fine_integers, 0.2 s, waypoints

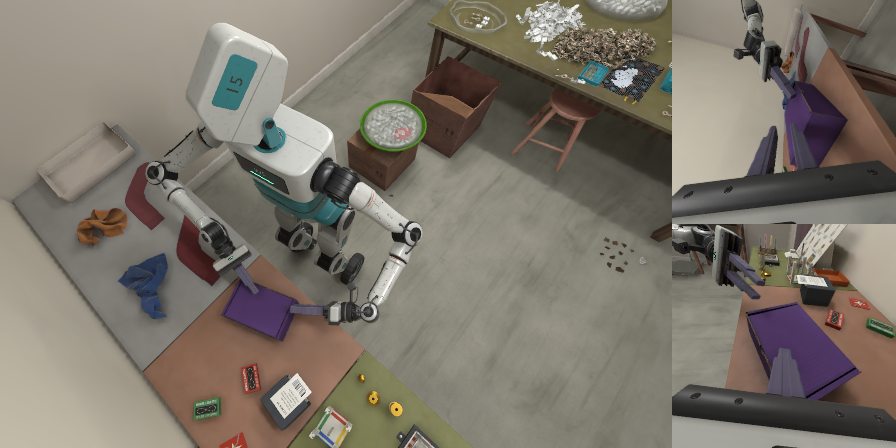R 432 83 91, 28 74 -61, 94 -35 0, 0. L 406 260 122, 47 -87 -13, -37 -6 -93, 24. Base. Camera 473 574 1280, -32 -29 -90, -55 83 -7
43187,8299,9084,-20025,-13952,-9887,0,40568,26048,12195,-9493,20858,-20163,2419,0,0,0

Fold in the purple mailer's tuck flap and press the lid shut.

43143,8134,8726,-20088,-13965,-9829,0,40584,26038,12182,-9494,20858,-20164,2419,0,2,3
